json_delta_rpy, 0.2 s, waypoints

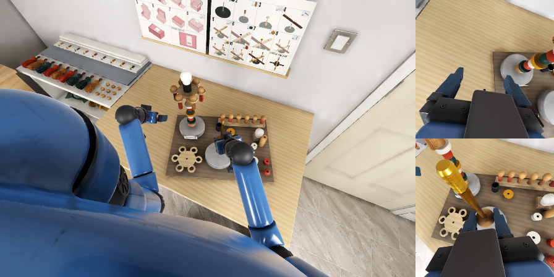R 484 150 177, 52 48 -71, 67 -74 0, 40. L 476 488 167, 63 13 -77, 19 -98 0, 94. Base. Camera 93 30 830, 48 23 -85, 43 -90 0

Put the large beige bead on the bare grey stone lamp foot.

{"right": {"position": {"x": -0.2, "y": -0.7, "z": -102.1}, "rotation": {"roll": 0.1, "pitch": 0.0, "yaw": 0.0}, "grip": 0.31}, "left": {"position": {"x": 0.1, "y": 0.0, "z": -0.1}}, "base": {"forward": -0.6, "left": -0.4, "turn_left": 0.0}}
